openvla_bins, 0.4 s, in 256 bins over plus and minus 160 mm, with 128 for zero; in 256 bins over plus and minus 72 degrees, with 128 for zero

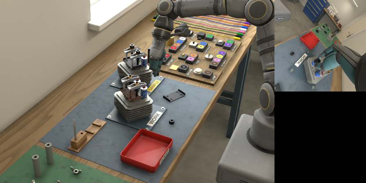R 67 -67 1404, -2 83 56, -45 49 -75, 5, tips 12 28 104, 14 52 105, 6 38 53. Base. Camera 887, 2 -83 -55

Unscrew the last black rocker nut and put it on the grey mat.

160 185 161 128 117 121 0 129 128 128 128 128 128 128 128 128 128 128 128
